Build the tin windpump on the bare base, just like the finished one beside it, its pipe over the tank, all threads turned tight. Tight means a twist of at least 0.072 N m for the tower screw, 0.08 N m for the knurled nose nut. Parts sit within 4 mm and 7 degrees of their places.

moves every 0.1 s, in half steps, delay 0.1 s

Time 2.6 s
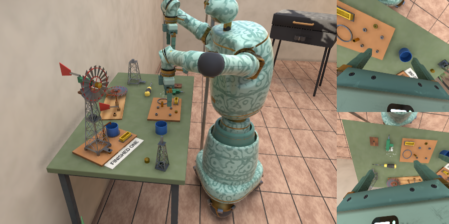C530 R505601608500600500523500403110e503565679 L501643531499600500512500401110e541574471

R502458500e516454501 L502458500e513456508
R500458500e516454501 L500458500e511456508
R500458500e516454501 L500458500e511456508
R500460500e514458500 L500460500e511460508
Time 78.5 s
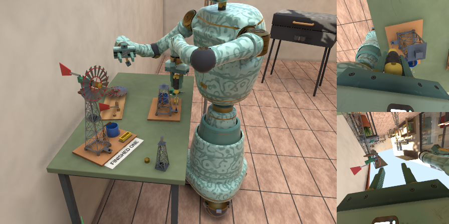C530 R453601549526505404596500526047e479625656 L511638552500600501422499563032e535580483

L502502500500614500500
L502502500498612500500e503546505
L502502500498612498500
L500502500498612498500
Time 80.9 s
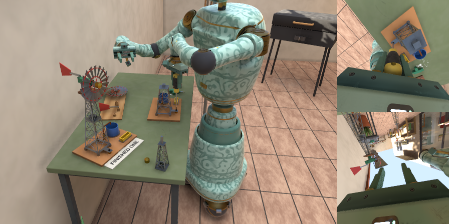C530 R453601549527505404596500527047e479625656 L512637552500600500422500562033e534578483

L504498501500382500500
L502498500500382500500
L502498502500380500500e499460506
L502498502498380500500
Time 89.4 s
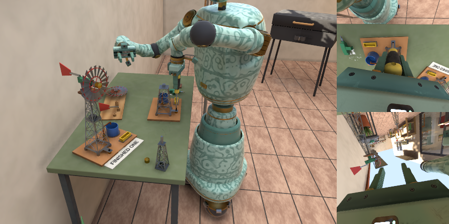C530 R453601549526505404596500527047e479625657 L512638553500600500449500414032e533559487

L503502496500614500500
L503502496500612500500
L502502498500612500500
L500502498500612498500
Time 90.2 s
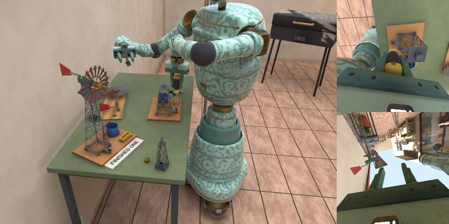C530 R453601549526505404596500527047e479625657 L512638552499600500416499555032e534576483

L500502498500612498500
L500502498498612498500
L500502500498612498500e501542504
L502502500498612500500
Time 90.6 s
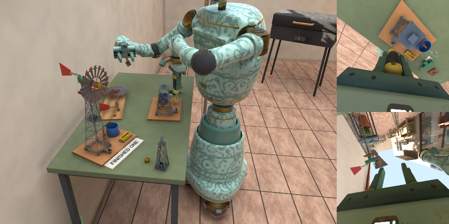C530 R453601549526505404596500527047e479625657 L511638552499600501482499598032e535584483

L502502500500612500500
L500502500500612498500
L500502502500612498500e505544509
L502502502500604500500
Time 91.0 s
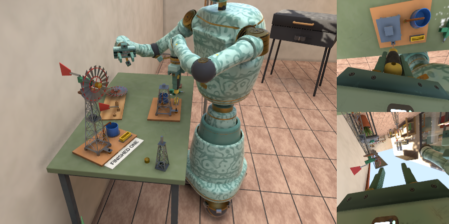C530 R453601549527505404596500527047e479625656 L511638553500600500559500581032e536592484

L502502502500568500500
hold
hold
hold
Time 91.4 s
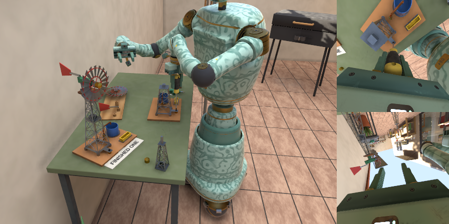C530 R453601549527505404596500527047e479624656 L511638553500600499586501551032e536595485

L502494498502492500500
L502488498502478500500
L502488498500440500500
L502494498500404500500e495464495
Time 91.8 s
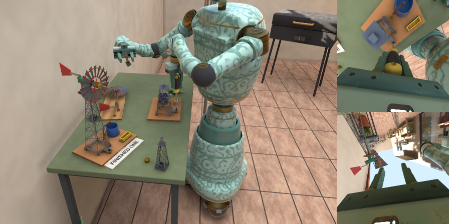C530 R453601549527505404596500527047e479625656 L511637553500600500579500561032e536591484

L502498498500384500500
L502500498500382500500
L502498500498380500500e496458497
L502498500498380500500
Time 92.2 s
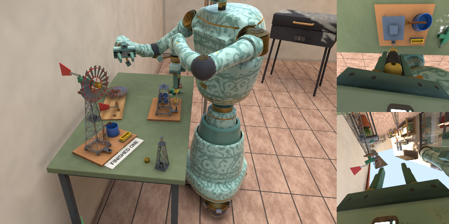C530 R453601549526505404596500527047e479625656 L512637552500600500508500600032e535583483

L502498500500382500500
L502498500500382502500
L502498502498380502500
L504498503498380500500e495460507
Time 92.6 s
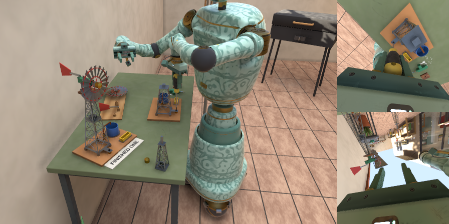C530 R453601549527505404596500527047e479624656 L512637552499600500429500571032e534573483

L502498502500380500500
L502498502500382500500
L500498502500382500500
L500498502500380500500
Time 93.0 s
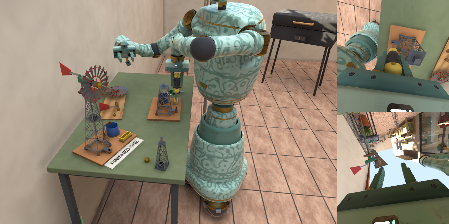C530 R453601549526505404596500527047e479625656 L512637553500600500400500492032e533564485

L500498502500380500500
L500498502500380500500e499460516
L500498502498382500500
L498498502498382500500
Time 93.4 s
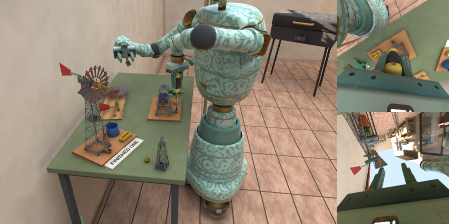C530 R453601549527505404596500527047e479625656 L512637553500600500443500418032e533555489

L498498500500380500500
L498500500500380502500e503462519
L498498500500382502500
L498498500500390500500
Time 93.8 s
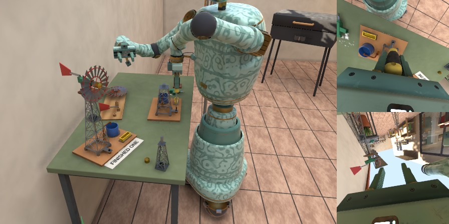C530 R453601549526505404596500527047e479624656 L511637553500600500525500403032e534547494

L500504500500428500500
L500510500
L500508500
L500504500500500500500
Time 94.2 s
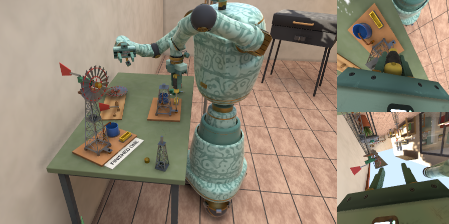C530 R453601549527505404596500527047e479624656 L511639553500600500563500422032e533544496

hold
L502502500
L502502500500508500500
L502502500500546500500
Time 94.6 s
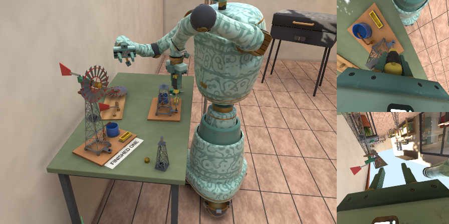C530 R453601549526505404596500527047e479624656 L511639553500600500562500421032e533544496

L502502500502586500500
L504502501502608500500
L504502501502614500500
L504502499500614500500
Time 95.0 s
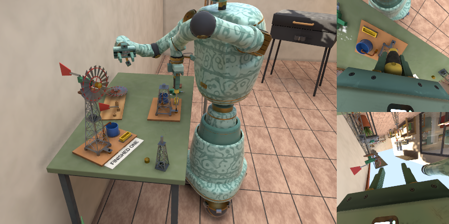C530 R453601549526505404596500527047e479624656 L511639553500600500497500400032e533551492

L504502499500614500500
L504502499500612498500
L502502498500612498500e499548482
L502502498500614500500
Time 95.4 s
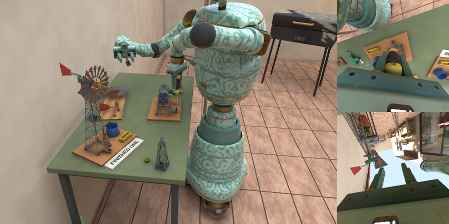C530 R453601549527505404596500527047e479625656 L512639553500600500426500433032e533559488

L503502496500614500500
L502502498500612500500
L502502498500612500500
L502502498500614498500
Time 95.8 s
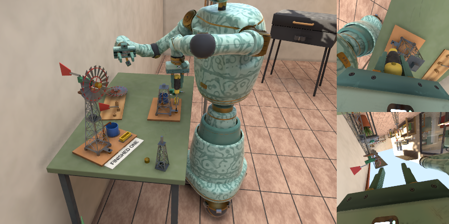C530 R453601549526505404596500527047e479625656 L512639553499600500400499507032e533567485

L503502496500614498500
L503502496500612498500e506548491
L502502498500612498500
L500502498500612498500
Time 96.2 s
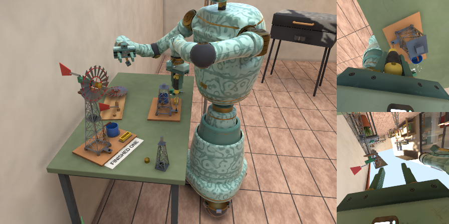C530 R453601549526505404596500527047e479624657 L512639553499600500437499577032e534576483

L500502498500612498500
L500502498500612498500
L500502500500612500500
L502502500500614500500e504544503
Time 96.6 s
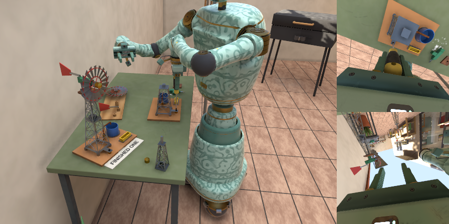C530 R453601549527505404596500527047e479624656 L512639552500600500512500599032e535583483

L500502500500614500500
L500502500500612498500
L500502502500604498500e505542509
L502502502500568500500
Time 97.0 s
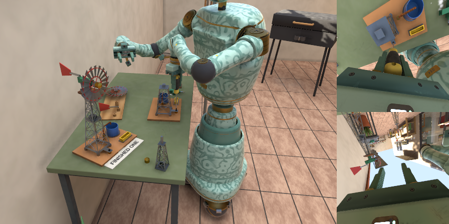C530 R453601549526505404596500526047e479625656 L511639553500600500579500561032e536591484

hold
hold
hold
L502494500502494500500
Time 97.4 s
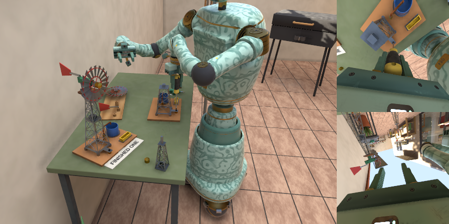C530 R453601549527505404596500527047e479624656 L511639553500600499586500552032e536593485

L502488498502478500500
L502488498500440500500
L502494498500404500500
L502498500500386500500
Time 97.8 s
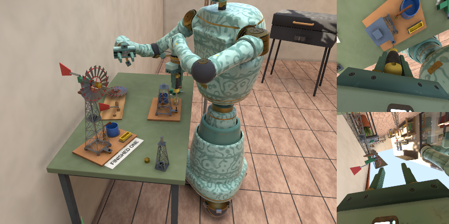C530 R453601549527505404596500527047e479624656 L512637552500600500558500581032e535587483

L502498500500382500500e496462497
L502498500500380500500
L504498501498380500500
L504498501498380500500
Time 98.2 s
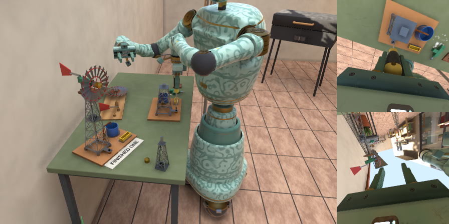C530 R453601549527505404596500527047e479625656 L512637552500600500476500597032e535578483

L502498502500382500500e498460502
L502498502500382502500
L502500500498380500500
L500498502498380500500
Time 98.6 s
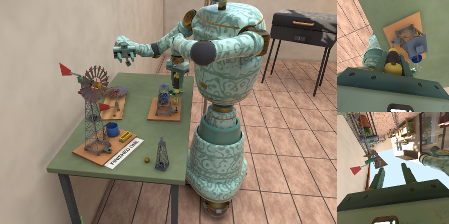C530 R453601549527505404596500527047e479625656 L512637553500600500410500544032e534569484

L500498502500380500500e498462510
L500498502500382500500
L500498502500382500500
L500498502498380500500
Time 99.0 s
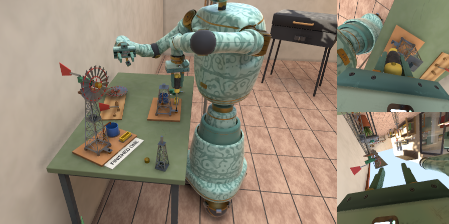C530 R453601549527505404596500527047e479625656 L512637553500600500408500460032e533560487

L500498502498380500500
L498498502500382500500
L498498502500382502500e501464520
L498498500500380500500
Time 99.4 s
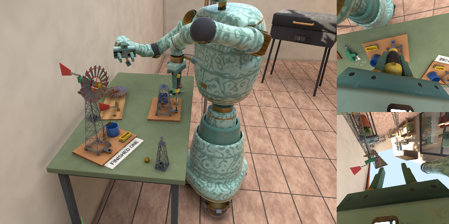C530 R453601549527505404596500527047e479625656 L511638553500600500471500404032e533551491

L498498500500380500500
L498498500500380500500
L498500500498390500500
L498504500498430500500
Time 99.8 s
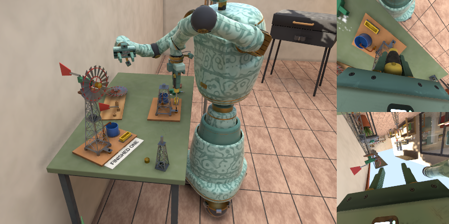C530 R453601549527505404596500527047e479625656 L511638553500600500553500415032e534542497

L500510500500480500500
L504508501502538500500
L504504501502584500500
L504502501502606500500
